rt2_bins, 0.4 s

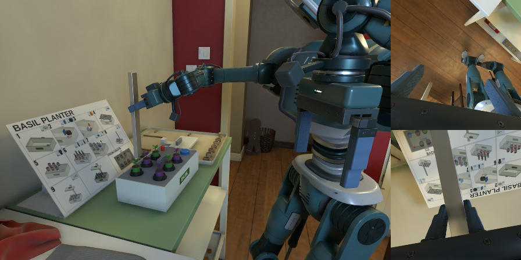R 595 -175 276, 82 -39 -42, 43 90 1, 29. L 253 329 293, 0 -1 -100, 0 -100 1, 110. Base. Camera 490 643 447, -12 -95 -30, -99 12 0

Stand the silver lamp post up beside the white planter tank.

0 128 128 122 127 130 125 210 128 128 128 128 128 128 0 128 128 128
